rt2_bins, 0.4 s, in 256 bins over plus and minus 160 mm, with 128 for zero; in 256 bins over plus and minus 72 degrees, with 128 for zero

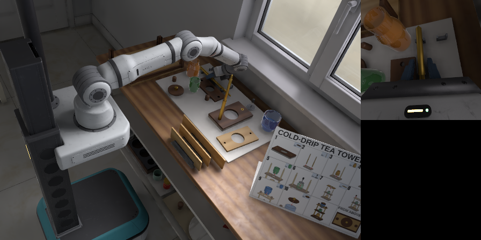R 748 125 793, -16 61 -78, 98 3 -18, 30. Base. Camera -242 -906 1884, 44 54 -71, 84 -53 11

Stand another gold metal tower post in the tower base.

0 128 128 128 128 128 129 255 128 128 128
